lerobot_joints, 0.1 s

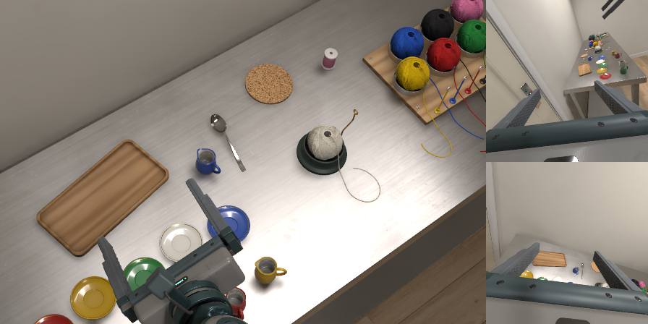R joints 58 129 -48 143 58 -37 -135, 426 -559 387, 88 -21 -42, -8 -95 30, 128. L joints 35 20 -9 125 -103 78 -28, 575 45 280, 34 -91 -23, -93 -29 -25, 128. Torso joints 674. Camera 16 -310 1354, 37 -36 -86, -60 -80 8
{"right_j1.pos": 58.5, "right_j2.pos": 128.6, "right_j3.pos": -48.3, "right_j4.pos": 142.6, "right_j5.pos": 58.3, "right_j6.pos": -37.2, "right_j7.pos": -134.7, "right_grip.pos": 100, "left_j1.pos": 35.5, "left_j2.pos": 20.1, "left_j3.pos": -9.0, "left_j4.pos": 125.4, "left_j5.pos": -102.8, "left_j6.pos": 77.8, "left_j7.pos": -28.4, "left_grip.pos": 100, "t1.pos": 673.6}

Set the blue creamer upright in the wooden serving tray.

{"right_j1.pos": 54.8, "right_j2.pos": 128.1, "right_j3.pos": -54.6, "right_j4.pos": 135.4, "right_j5.pos": 61.2, "right_j6.pos": -27.9, "right_j7.pos": -142.5, "right_grip.pos": 100, "left_j1.pos": 35.4, "left_j2.pos": 20.0, "left_j3.pos": -9.1, "left_j4.pos": 125.4, "left_j5.pos": -102.9, "left_j6.pos": 77.7, "left_j7.pos": -28.4, "left_grip.pos": 100, "t1.pos": 674.2}
